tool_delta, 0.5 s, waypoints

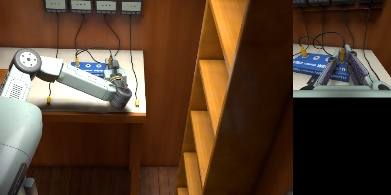R -87 1139 1460, -21 9 97, 98 0 22, 13. Camera 1206, 4 67 74, 100 -6 0

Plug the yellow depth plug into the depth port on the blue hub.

R483500501500499500487
